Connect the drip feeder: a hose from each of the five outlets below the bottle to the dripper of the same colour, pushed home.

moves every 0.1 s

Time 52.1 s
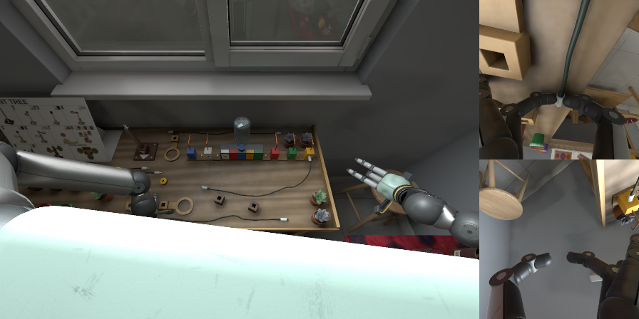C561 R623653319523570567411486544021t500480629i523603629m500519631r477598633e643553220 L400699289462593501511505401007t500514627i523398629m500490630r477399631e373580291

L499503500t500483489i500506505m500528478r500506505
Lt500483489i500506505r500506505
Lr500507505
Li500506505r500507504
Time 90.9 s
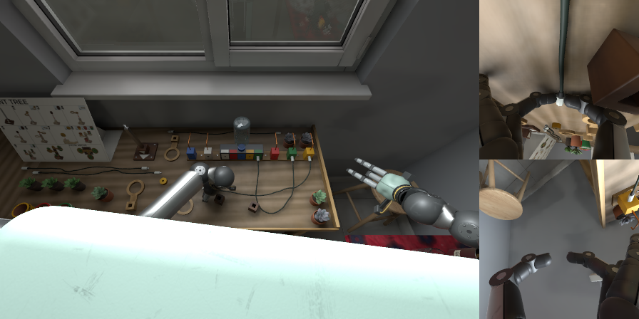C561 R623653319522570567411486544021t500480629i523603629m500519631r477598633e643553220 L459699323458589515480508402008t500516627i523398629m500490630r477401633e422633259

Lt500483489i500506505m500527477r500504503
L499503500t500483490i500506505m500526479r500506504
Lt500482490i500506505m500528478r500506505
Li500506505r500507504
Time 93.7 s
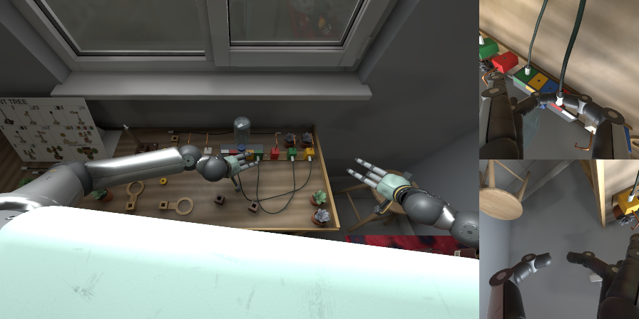C561 R623653318523570567411486544021t500480629i523603629m500519631r477598633e643553219 L492675338525585546412540474006t500514629i523412640m500490632r477422645e395605293

L531519507503516491500
L530524511503514491500
L527525515502512492500
L517520517501508495500
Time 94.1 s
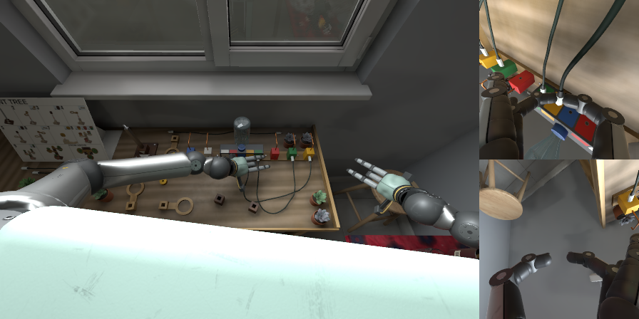C561 R623653318523570567411486544021t500480629i523603629m500519631r477598633e643553219 L507686343546579540415552497006t500514629i523412640m500490632r477423645e400607295

L507512517501503497500
L501505511
Lt500484489i500501500m500527478r500501500
Lt500487491i500502501m500523483r500504501
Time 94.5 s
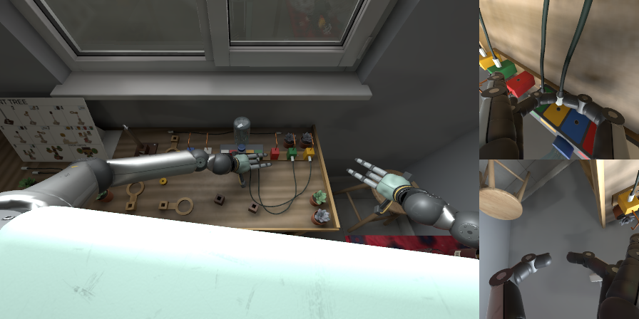C561 R623653318523570567411486544021t500480629i523603629m500519631r477598633e643553219 L509689348550577539416554500006t500514629i523412641m500490632r477423646e403608296

Lt500491494m500518488
L500500500i500504502m500517489r500501500
L499500502r500499500
L499499504499501500500r500497499e502496506
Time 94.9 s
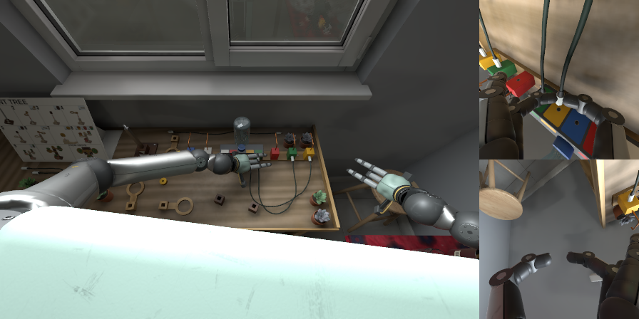C561 R623653318523570567411486544021t500480629i523603629m500519631r477598633e643553219 L509689349550577539416554500006t500514629i523416642m500490632r477425646e403608297

L498498505i500503501
L498498505
L499499505i500503501
L499499505i500503501
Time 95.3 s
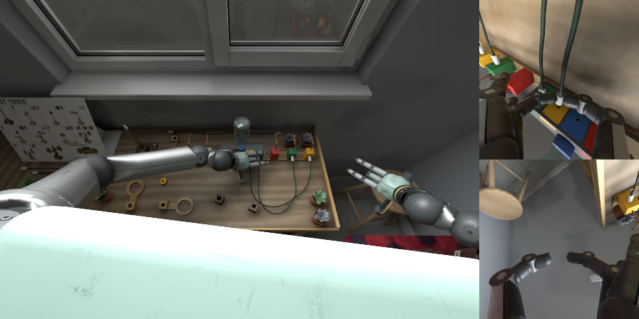C561 R623653318523570567411486544021t500480629i523603629m500519631r477598633e643553219 L508689351550578538416554500006t500514629i523419644m500490632r477424646e404607298

L499499505
L499499504
L499498503
L499498503t500490494i500501501m500518488r500499500
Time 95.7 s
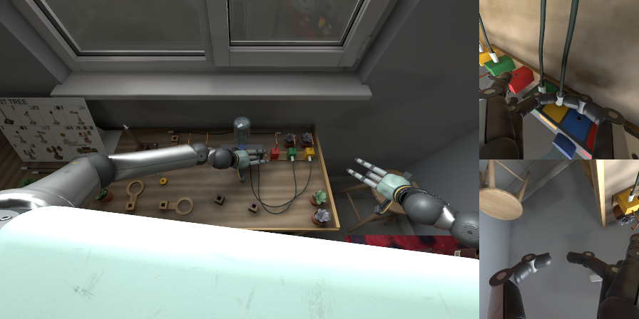C561 R623653318523570567411486544021t500480629i523603629m500519631r477598633e643553219 L508689353550578538416554500006t500514629i523421645m500490632r477423645e404607299

L499498503t500488492m500521485
Lt500486491m500523482
Lt500484489m500526479
Lt500482488m500528477
Lt500481486m500530473
L498498504
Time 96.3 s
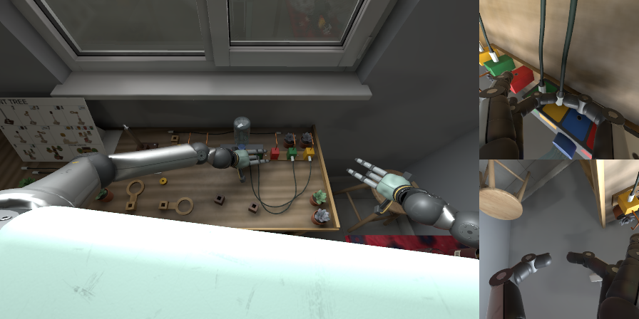C561 R623653318523570567411486544021t500480629i523603629m500519631r477598633e643553219 L508689353550578538416554500006t500514629i523422645m500490632r477422645e405607299

L498498506
L498498507
L498497508
L498497509
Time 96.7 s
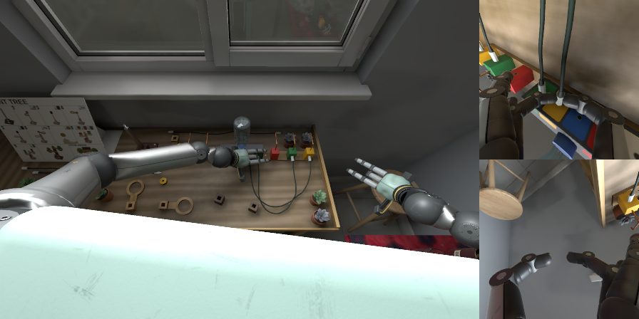C561 R623653319522570567411486544021t500480629i523603629m500519631r477598633e643553220 L508689354550578537416554500006t500514629i523422645m500490632r477422645e405607300

L498497510
L498497510
hold
hold
L498497511
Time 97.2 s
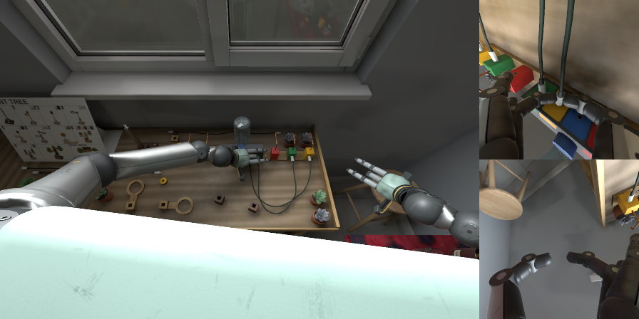C561 R623653319523570567411486544021t500480629i523603629m500519631r477598633e643553220 L508689354550578537416554500006t500514629i523422645m500490632r477422645e405607300

hold
L498497509
hold
hold
L498497505
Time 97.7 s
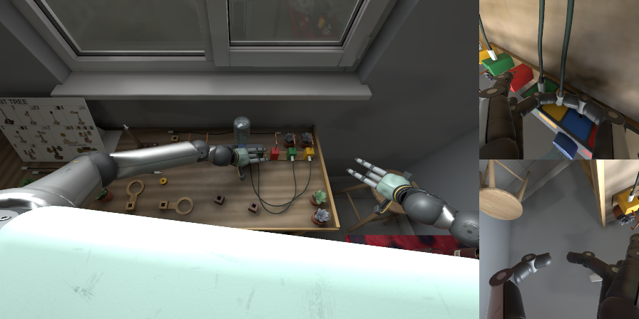C561 R623653319522570567411486544021t500480629i523603629m500519631r477598633e643553220 L508689355550578537416554500006t500514629i523422645m500490632r477422645e405606301

L499498502
L499499499
L500500497
hold
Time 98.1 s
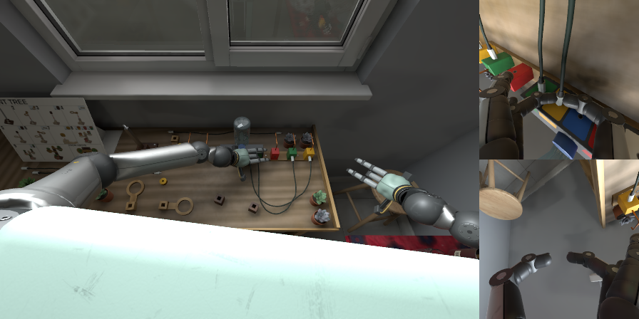C561 R623653318523570567411486544021t500480629i523603629m500519631r477598633e643553219 L508689355550578538416554500006t500514629i523422645m500490632r477422645e405607299

Lt500484489i500501500m500527478r500501500
Lt500487491m500523483r500502500
Lt500486491m500524482r500501500
Lt500489493m500520486
Lt500496498m500508496r500499500
Lt500501500m500500501
Lm500499500
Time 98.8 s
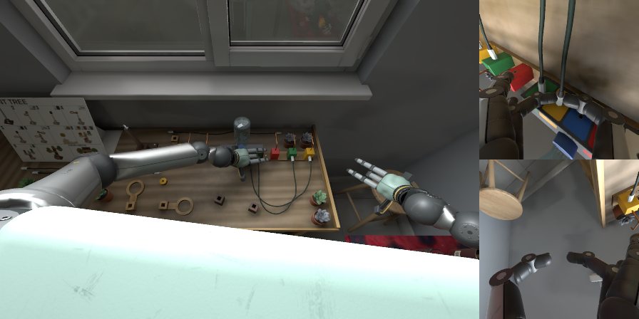C561 R623653318523570567411486544021t500480629i523603629m500519631r477598633e643553219 L509689354550578538416554500006t500515629i523423646m500490632r477423645e405607299

Lt500501500
Lt500501499m500499499
Lt500503499m500497499
Lt500507500i500491496m500491499r500492496
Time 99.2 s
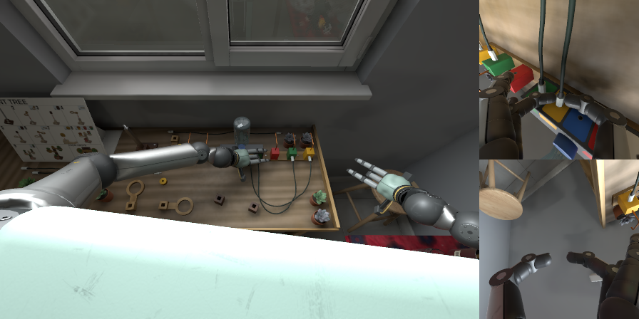C561 R623653318523570567411486544021t500480629i523603629m500519631r477598633e643553219 L509689354550578538416554500012t500517628i523423645m500488632r477423646e405607299

Lt500509501i500484491m500490499r500486492
Lt500505500i500481489m500494499r500486492
Lt500501500i500483489r500487492
Lt500498500i500488491m500501500r500489492
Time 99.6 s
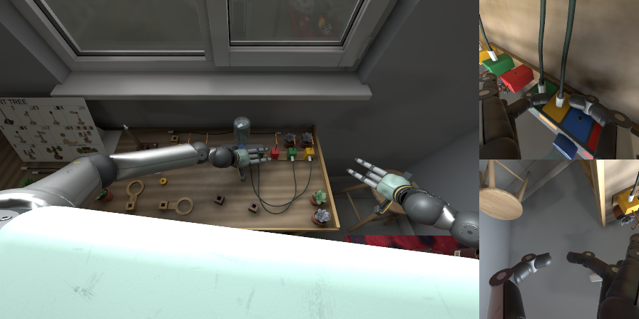C561 R623653318523570567411486544021t500480629i523603629m500519631r477598633e643553219 L509689354550578538416554500024t500523628i523402634m500480631r477407637e405607299

L498498498r500490493
L494491493i500497497r500492494
R497499499t500498500m500502500 L490483486t500499500i500496496r500495496
R488497500500498500500t500494500m500506500 L485474479t500499500i500496496r500498498
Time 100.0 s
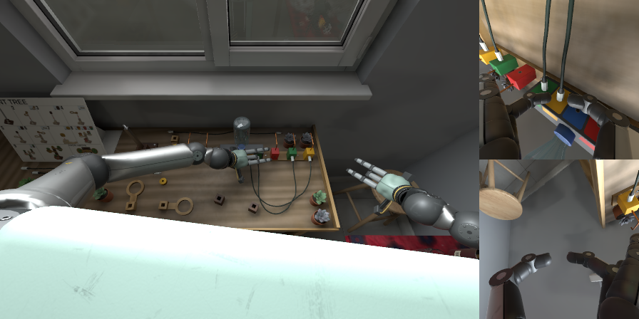C561 R622653318522570567411486544022t500479629i523603629m500519631r477598633e643553219 L506684350550578538416554500022t500521629i523401632m500481631r477398630e401606298

R476496502500495500500t500491501m500509500 L480469475500499501500i500497498e473485494
R463494504500492500500t500489500m500511500 L469473478502498504500r500497498e470482492
R455494506499491500500 L459481483503498506500i500496496e468481488
R450493507499490501500 L454485484502498506500i500498498r500497497e466480485
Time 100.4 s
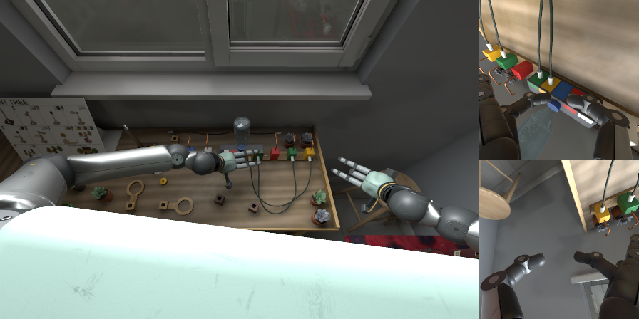C561 R608652320515571569407486535041t500470629i523603629m500529631r477598633e643554224 L494675342545579541413549499021t500521629i523399630m500481631r477398630e388599294

R449493507499490501500 L453487485502497506500r500499499e468479483
R450494506499490501500 L453488485503497507500e469478482
R450494506499489501500 L453487484503498507500
R449494506499489501500 L454488483503498507500
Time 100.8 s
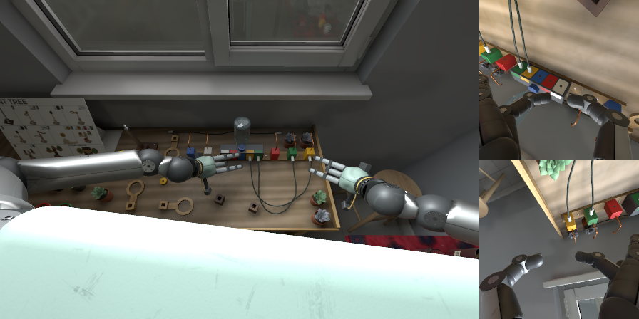C561 R587649323504572569403485521046t500468628i523603629m500531631r477598633e644557236 L474669335535582546409541497021t500521629i523397629m500481631r477397629e374588285

R450495506499489501500 L454488484503497507500
R449496507499489501500 L453488484503497507500
R450496507499490501500 L453488485503498506500
R450496506499490501500 L453488485503498507500
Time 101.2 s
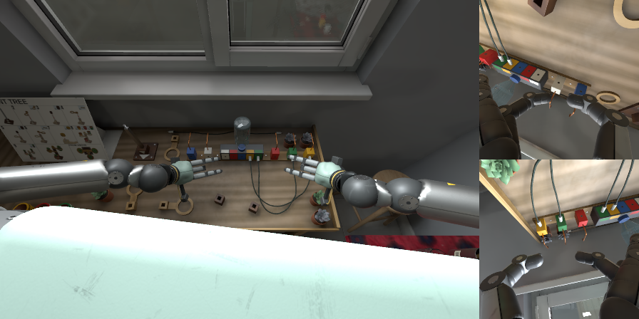C561 R562647327491573567401484503046t500467629i523603629m500531631r477598633e641561252 L451663328524583551405530495021t500521629i523397629m500481631r477397629e363576274

R450497506499490501500 L454488484503498507500
R451498506499489501500 L455488484503497506500
R450498507499489500500 L454488484503497507500
R451498507499490500500 L455488485503498507500
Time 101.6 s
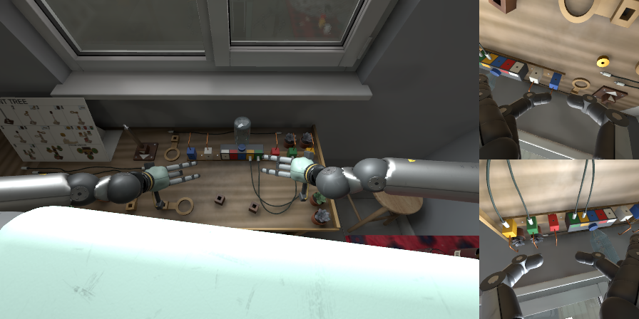C561 R540646330480574564402484488046t500467629i523603629m500531631r477598633e632566272 L431658321513582555402521493021t500521629i523397629m500481631r477397629e356560262

R454498506499490501500e471503542 L457488486503499506500
R464499504499492501500 L466490489502499505500
R474499503499494500500 L476493491502499504500
R487499501 L489496494
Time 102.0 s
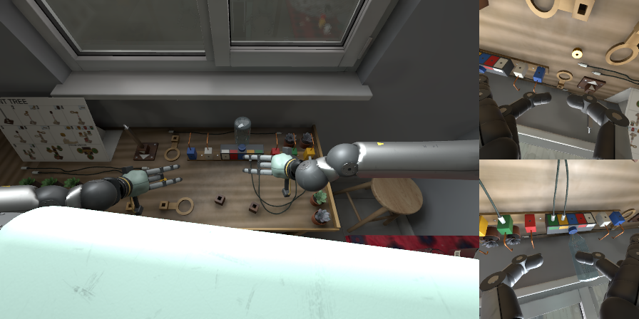C561 R525646332473575560404483478046t500467629i523603629m500531631r477598633e622567286 L417654317507582557401514492021t500521629i523397629m500481631r477397629e354547254

L497498497
hold
hold
R500499498
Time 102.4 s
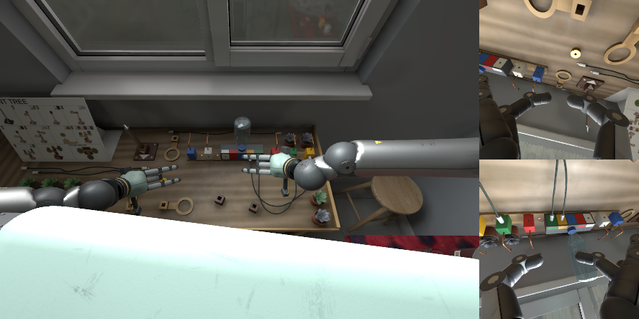C561 R525646332473575560404483478046t500467629i523603629m500531631r477598633e621567287 L417654317507581558401514492021t500521629i523397629m500481631r477397629e354546254

hold
L502500499
hold
hold
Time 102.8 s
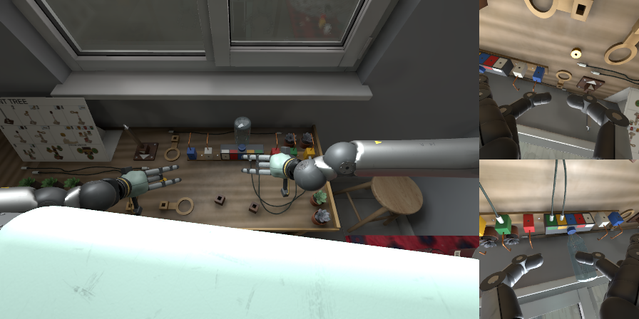C561 R525646331473575560404483478046t500467629i523603629m500531631r477598633e621567287 L417654317507581558401514492021t500521629i523397629m500481631r477397629e354546254

L501499498
hold
hold
B500502501
B501509502
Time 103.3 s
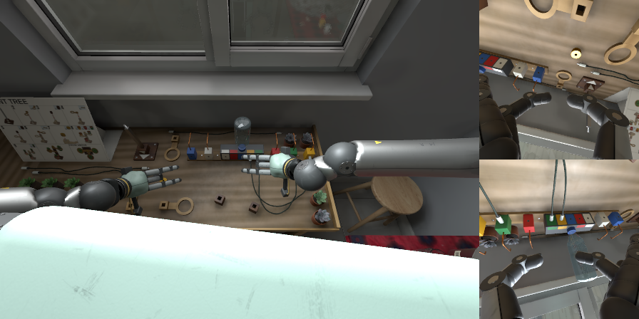C561 R525646331473575560404483478046t500467629i523603629m500531631r477598633e621567288 L417654317507581558401514492021t500521629i523397629m500481631r477397629e354546254

B501519505
B502529507
B502538510
B503546512
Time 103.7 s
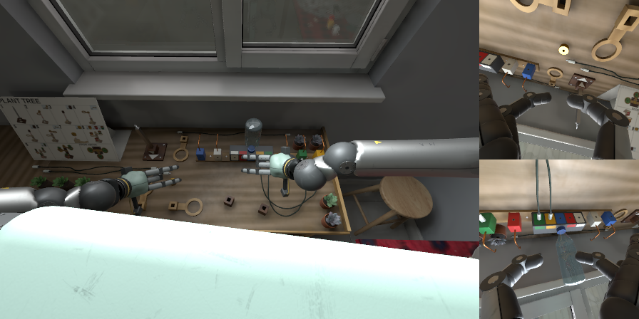C561 R524646332473575560404483478046t500467629i523603629m500531631r477598633e619567288 L417654317507581558401514492021t500521629i523397629m500481631r477397629e352546254

R497499500500500500500 B503552514
B503557515
B503561516
B504564516
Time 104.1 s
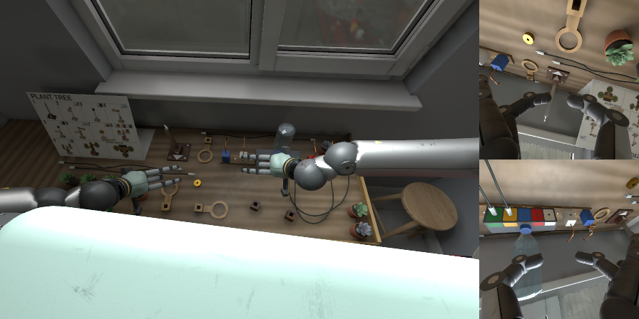C561 R524646332473575560404483478046t500467629i523603629m500531631r477598633e620567287 L417654317507581558401514492021t500521629i523397629m500481631r477397629e353546254

B504564516
B504564517
B503561516
B503557515
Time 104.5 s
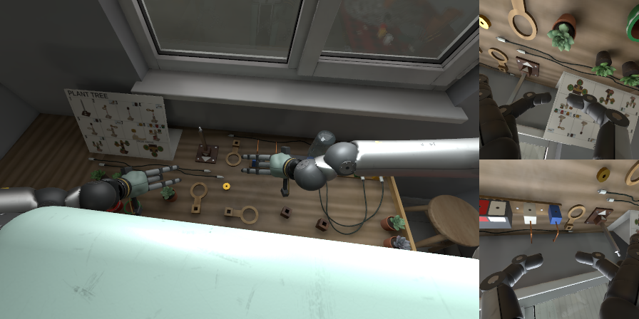C561 R525646331473575560404483478046t500467629i523603629m500531631r477598633e621567287 L417654317507581558401514492021t500521629i523397629m500481631r477397629e354546254

B503551514
B503545512
B502537509
B502527507
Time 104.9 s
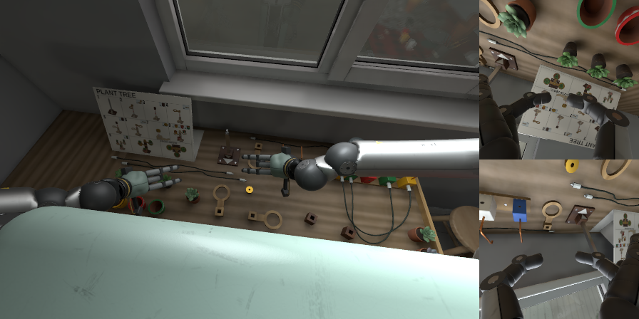C561 R525646331473575560404483478046t500467629i523603629m500531631r477598633e623567287 L418654317507581558401515492021t500521629i523397629m500481631r477397629e355546254

B501518505
B501508502
hold
hold
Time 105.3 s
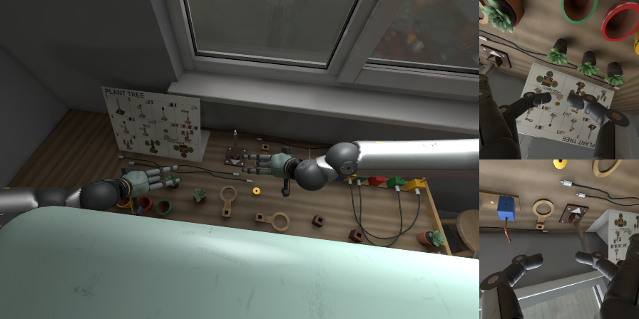C561 R525646331473575560404483478046t500467629i523603629m500531631r477598633e622567287 L418654317507581558401514492021t500521629i523397629m500481631r477397629e355546254

hold
hold
hold
hold
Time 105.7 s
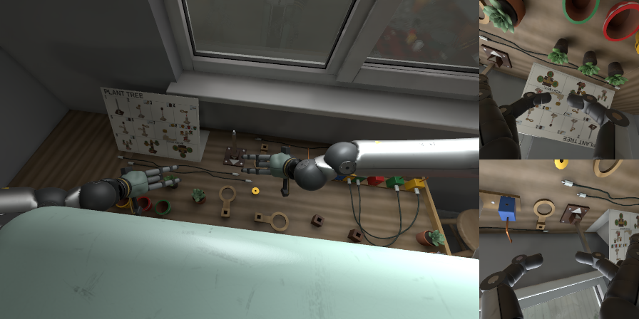C561 R525646332473575560404483478046t500467629i523603629m500531631r477598633e621567287 L417654317507581558401514492021t500521629i523397629m500481631r477397629e354546254

hold
hold
R502505507
R502511517500500499500
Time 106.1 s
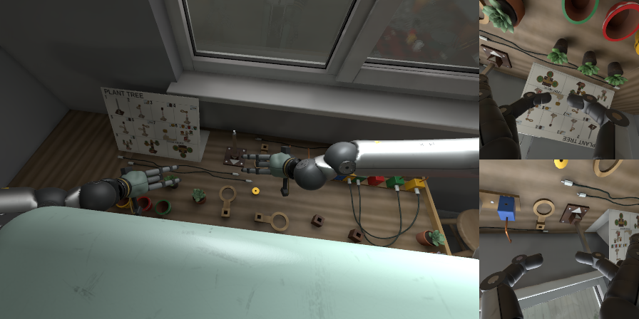C561 R525647333473575560404483478046t500467629i523603629m500531631r477598633e621568288 L417654317507581558401514492021t500521629i523397629m500481631r477397629e354546254

R502518527499501498500
R503522534499501498500
R504524537499501498500e486506512
R504525539e483505514
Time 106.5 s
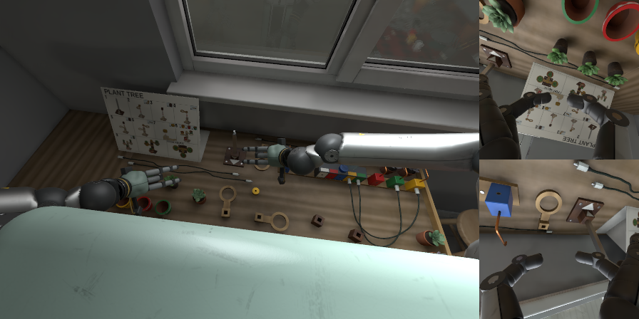C561 R526656347476577559403486479046t500467629i523603629m500531631r477598633e616570292 L417654317507581558401514492021t500521629i523397629m500481631r477397629e354546254

R503525539499501499500
R504526539499501498500
R504526539499501498500
R503526539499501498500
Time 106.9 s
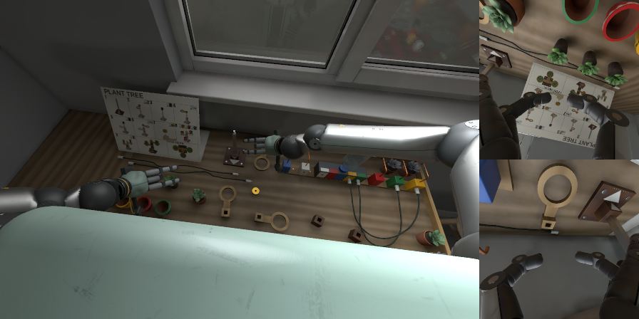C561 R527666363478578558403488480046t500467629i523603629m500531631r477598633e607574297 L417654317507581558401514492021t500521629i523397629m500481631r477397629e354546254

R501528538497500498500e469511516
R499530536495500497500e462511518
R497530531492500497500e458512517
R494528523490500498500e457513514
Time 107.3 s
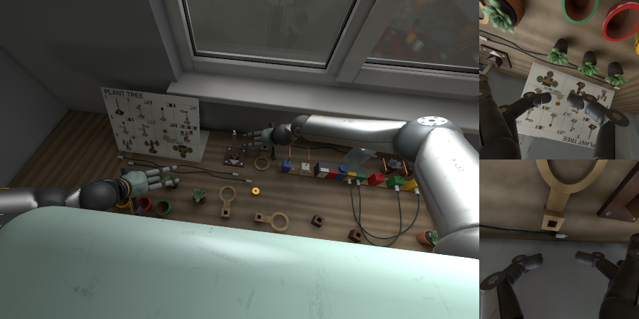C561 R526681381482583552402491481046t500467629i523603629m500531631r477598633e592580304 L417654317507581558401514492021t500521629i523397629m500481631r477397629e354546254

R494521515491500498500e462510511
R495513507493500498500e470507507
R498507502e483503503
R500502500499500500500
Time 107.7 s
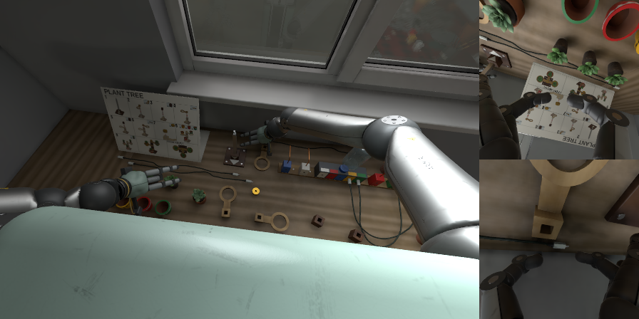C561 R524688386484589543402491482046t500467629i523603629m500531631r477598633e580583307 L418654317507581558401514492021t500521629i523397629m500481631r477397629e354546254

hold
hold
hold
hold
R501498499
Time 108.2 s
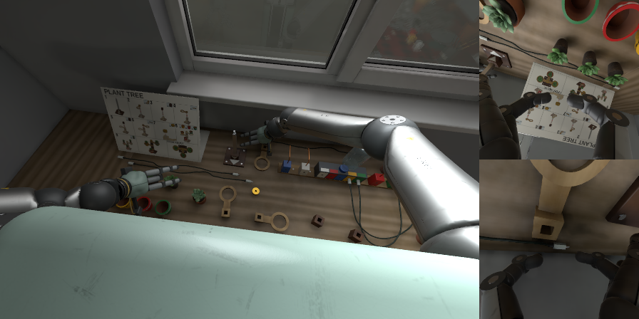C561 R524688386484589543402491482046t500467629i523603629m500531631r477598633e579583308 L418654317507581558401514492021t500521629i523397629m500481631r477397629e354546254

R502498499
hold
hold
hold
R500504503500499500500
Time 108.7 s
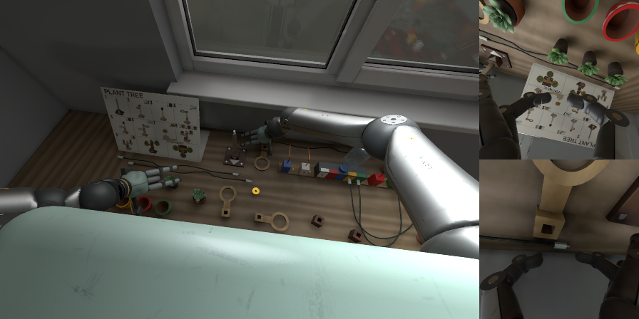C561 R524688386484589543402491482046t500467629i523603629m500531631r477598633e580583308 L417654317507581558401514492021t500521629i523397629m500481631r477397629e354546254

R499510507500497500500
R498513508500497500500
R498513508500498500500
R498513506
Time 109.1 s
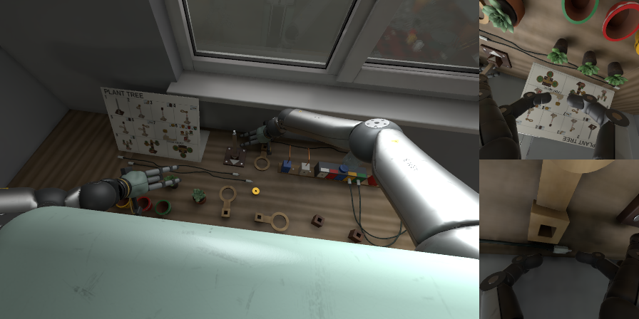C561 R523693390482589542403491478046t500467629i523603629m500531631r477598633e572586308 L417654317507581558401514492021t500521629i523397629m500481631r477397629e354546254

R499511504
R500508502
R500505501
R499504500
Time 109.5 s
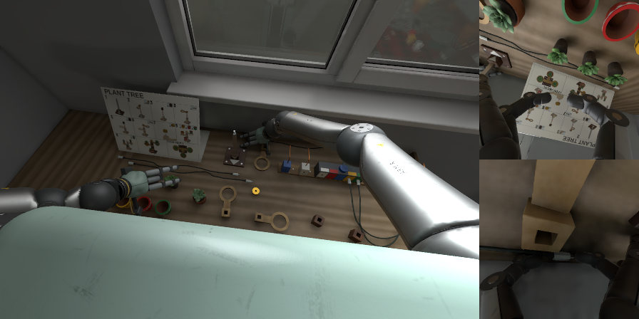C561 R523696392483589543403492478045t500468627i523603629m500531631r477598633e567589308 L418654317507581558401514492021t500521629i523397629m500481631r477397629e354546254

R499504499500499501500t500499502
Rt500498503
hold
Rt500502503m500498500
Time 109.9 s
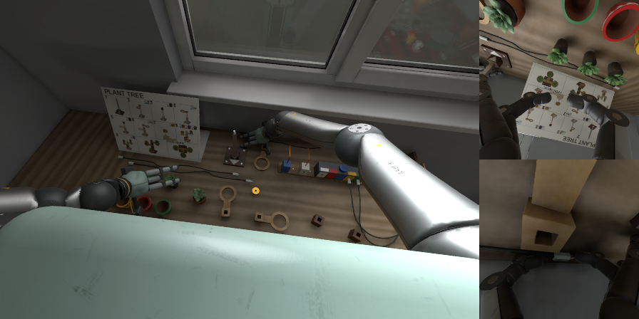C561 R523696392483589543403492478045t500468627i523603629m500531631r477598633e567589308 L418654317507581558401514492021t500521629i523397629m500481631r477397629e354546255

R499503499t500505503m500495500
R499502499t500505502
Rm500495500
Rt500503501m500495500
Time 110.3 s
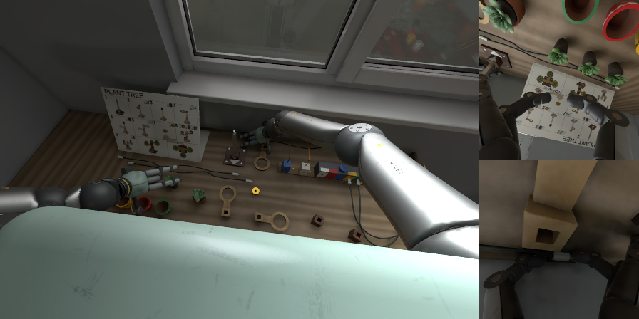C561 R523696392483589543403492477036t500472627i523603629m500526631r477598633e566589308 L417654317507581558401514492021t500521629i523397629m500481631r477397629e354546254

Rm500495500
Rm500495500
R499501497t500503501m500495500
Rm500495500
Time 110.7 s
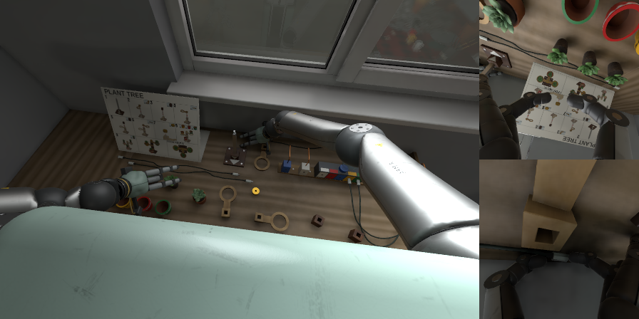C561 R523696392483589543403492477030t500473628i523603629m500521631r477598633e567589308 L417654317507581558401514492021t500521629i523397629m500481631r477397629e354546254

R499502498t500504501m500495500
Rt500504501m500495500
R498503497t500504501m500499500
Rt500504501m500501500
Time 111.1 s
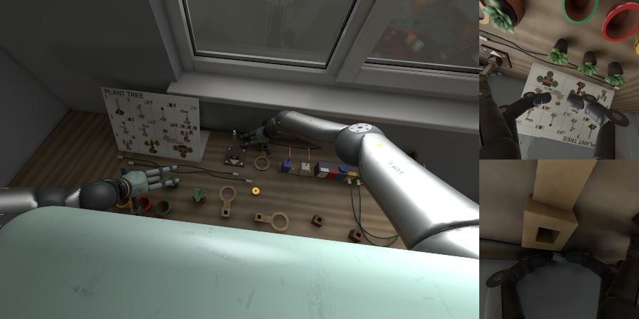C561 R523696393483589543403492477023t500476628i523603629m500517631r477598633e567589308 L417654317507581558401514492021t500521629i523397629m500481631r477397629e354546254

R498502497t500504501
Rt500504501
R499503497t500504501
Rt500504501
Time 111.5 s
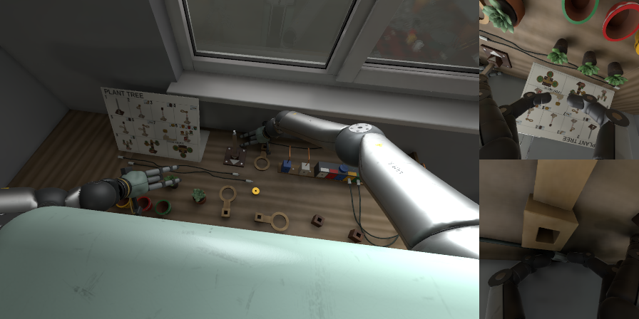C561 R523696393483589543403492477021t500479628i523603629m500519631r477598633e567589307 L417654317507581558401514492021t500521629i523397629m500481631r477397629e354546254

Rt500501501
Rt500505498i500497502m500487494r500503497
Rt500512493i500494505m500476485r500501500
Rt500518490i500494505m500470478r500497502
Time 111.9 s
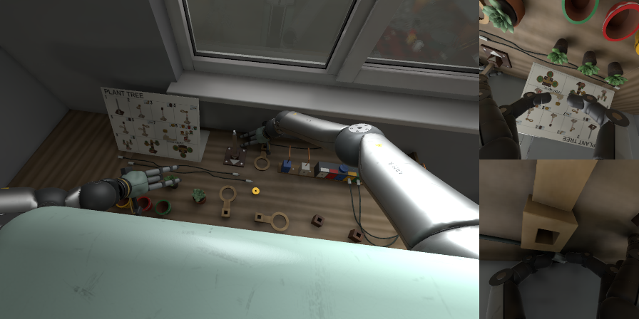C561 R523697392482589542403491477010t500483626i523600631m500511628r477597634e567589307 L417654317507581558401514492021t500521629i523397629m500481631r477397629e354546254

R499501497t500517491i500494505r500495504
Rt500516493i500494505m500478485r500494505
Ri500494505m500477485r500493505
Rt500516492i500494505m500476484
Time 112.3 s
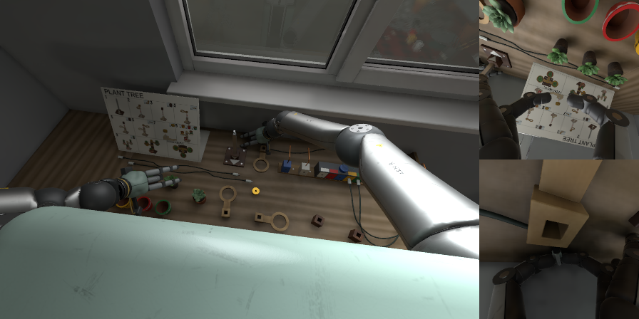C561 R523697392481589542403490477007t500486626i523599632m500510629r477592638e567589307 L418654317507581558401514492021t500521629i523397629m500481631r477397629e354546254

Rt500516491m500474481
Ri500494505m500474480r500496502
hold
Rt500516490r500496502
R501496499i500492506r500495502
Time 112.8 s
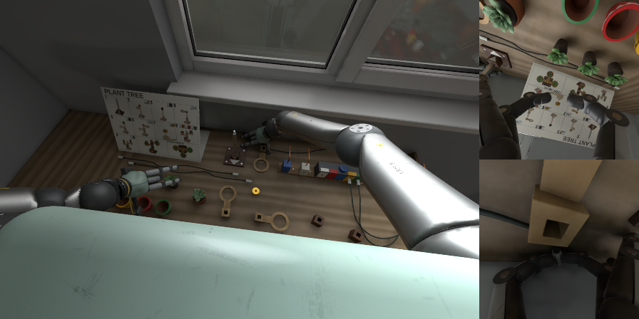C561 R523696392481589542403490477006t500486627i523598634m500510630r477585642e567589307 L418654317507581558401514492021t500521629i523397629m500481631r477397629e354546254

R500489498i500491506r500495502
R500480495503500500500m500474479r500495502
R501471490505498501500t500513492i500495503m500477483r500494503
R504463484509496502500t500510494i500493504m500482487r500493503
